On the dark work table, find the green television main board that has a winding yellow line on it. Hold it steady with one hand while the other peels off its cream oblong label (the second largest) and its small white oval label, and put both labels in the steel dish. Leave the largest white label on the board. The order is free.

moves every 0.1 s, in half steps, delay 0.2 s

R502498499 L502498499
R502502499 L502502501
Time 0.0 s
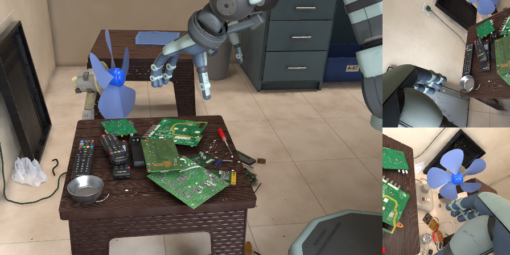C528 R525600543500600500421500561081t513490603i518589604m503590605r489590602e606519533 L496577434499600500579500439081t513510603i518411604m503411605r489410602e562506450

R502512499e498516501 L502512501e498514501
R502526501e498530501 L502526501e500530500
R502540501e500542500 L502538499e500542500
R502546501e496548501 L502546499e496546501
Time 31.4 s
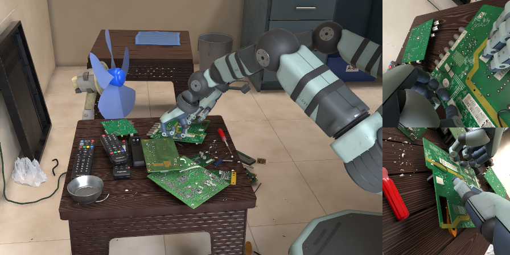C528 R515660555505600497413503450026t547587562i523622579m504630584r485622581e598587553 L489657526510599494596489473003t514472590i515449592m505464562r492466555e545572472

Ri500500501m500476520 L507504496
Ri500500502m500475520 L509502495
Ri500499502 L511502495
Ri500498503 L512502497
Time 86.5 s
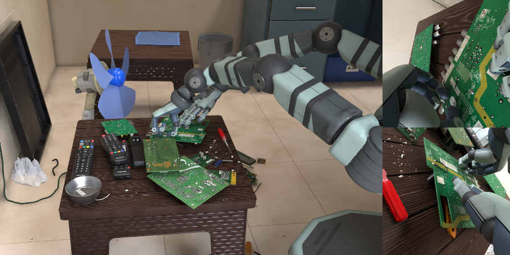C528 R514660555505600497413503450025t547587562i523621581m503630585r485622582e598588553 L481658529499597474596494472003t514472590i515449591m505463562r492466556e546589482

Lt501501500i500501500r500500499
Ri500501500 Lt501498499i500502499m500500498r500500498
Ri500499501 Lt501496498i501503498m500500497r500500497
Ri500497503m503471521
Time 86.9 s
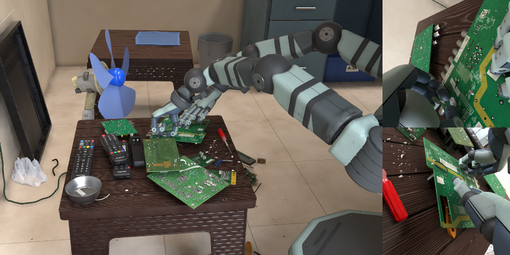C528 R514660555505600497413503450026t547587562i523621581m503629585r485622582e598588553 L481658529499597474596494472003t514473589i515450590m505463562r492466555e546589482

Ri500497504 Lt501496499i501505499m500500497r500500498
Ri500501499 Lr500500498
hold
Ri500501498m502472521 Lm500500497r500500498
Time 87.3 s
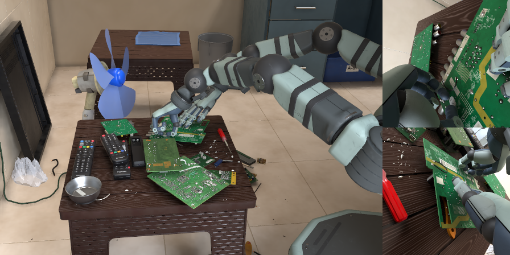C528 R514660555505600497413503450025t547587562i523620582m504629585r485621582e598588553 L481658529499597474596494472003t514473589i516450590m505463558r492466552e546589482

Ri499498502
L501508498r500500498
Ri500501498 L501504498m500500498r500499498
L501502498
Ri500502496 L502500499
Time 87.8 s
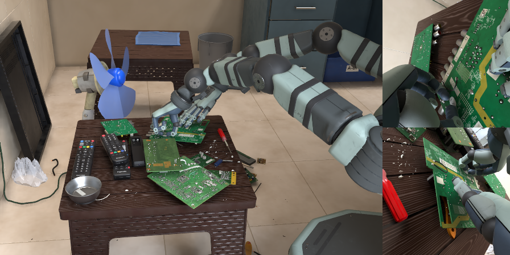C528 R514660554505600497413503450024t547587562i522619583m504629585r485621582e598588553 L481658529499597474596494472003t514473590i516450590m505463555r492466550e546589482

Ri499501497 L502498499t500497500i500505499m500499498r500499498
Ri499501496 L499496498t500497500
L498496499t499502502i499496502m500500509r500502507
Ri500499498 L500496500
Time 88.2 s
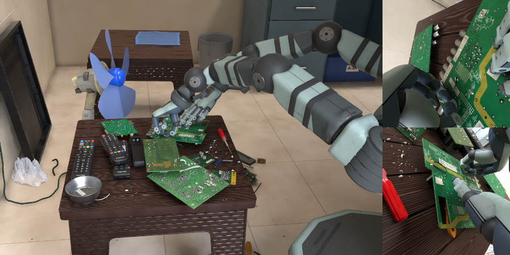C528 R514660555505600497413503450025t547587562i522620582m504629585r485621582e598587553 L482657529499596474596493472000t515468589i516455589m506463553r492464547e546588482

Ri500499501 L500496500r500501507
Ri501500502 Lm500500502
Lm500500501
Ri500499502
